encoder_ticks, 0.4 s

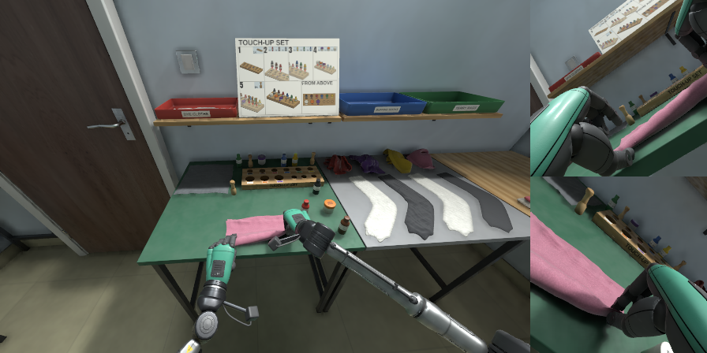R joints 33 34 -50 106 4 -55 48, 549 -78 773, 27 5 -96, 94 21 28, 0, tips 16 39 125, 16 53 126, 6 44 67, -10 40 59, -21 40 53. L joints -9 17 -27 106 -104 -28 112, 489 102 772, 82 -7 -57, -57 3 -82, 21, tips 15 -22 125, 15 -72 125, 6 -44 74, -10 -40 66, -22 -39 60. Torso joints 230. Base. Head 0 28. Camera 154 0 1296, 81 0 -59, 0 -100 0
2427,2435,1476,3250,2093,1424,2594,0,16,39,125,16,53,126,6,44,67,-10,40,59,-21,40,53,1943,2236,1741,3249,868,1735,3320,21,15,-22,125,15,-72,125,6,-44,74,-10,-40,66,-22,-39,60,230,0,0,2048,2049,2367

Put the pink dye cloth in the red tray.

2362,2469,1493,3299,1943,1527,2678,0,17,60,117,20,33,118,6,44,63,-10,41,56,-21,41,52,1943,2236,1741,3249,868,1735,3319,21,16,-22,125,15,-72,125,6,-44,74,-10,-40,66,-22,-39,60,230,0,0,2048,2049,2367
